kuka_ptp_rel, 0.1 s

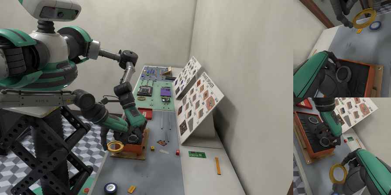R joints 99 84 -108 131 74 -42 11, 405 -212 929, 0 1 -100, 77 64 0, 36, tips 15 10 124, 15 78 125, 6 45 63, -10 43 56, -22 42 50. L joints 79 27 -97 108 42 -57 56, 434 -67 861, 0 0 -100, -78 63 0, 24, tips 16 -20 106, 16 -75 109, 7 -45 63, -10 -43 55, -22 -42 51. Torso joints 277. Base. Camera 598 -772 1347, -15 92 -37, 98 18 5

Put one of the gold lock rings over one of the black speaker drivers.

R: GRIP(20.9)
L: PTP_REL {A1 -0.14, A2 -0.04, A3 -0.06, A4 -0.11, A5 -0.17, A6 0.09, A7 0.03}
L: GRIP(9.7)
